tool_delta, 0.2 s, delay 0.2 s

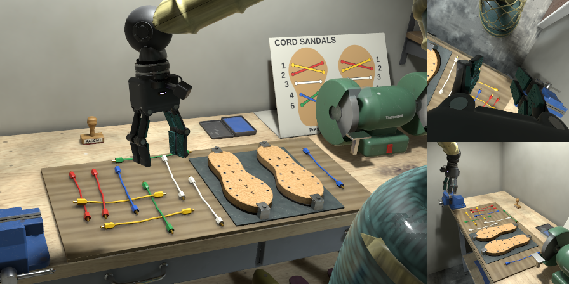R -57 552 1019, 15 97 -21, -82 0 -57, 68. Camera 1652, 4 46 89, 100 -8 0

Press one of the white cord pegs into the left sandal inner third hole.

R464414551496539509474
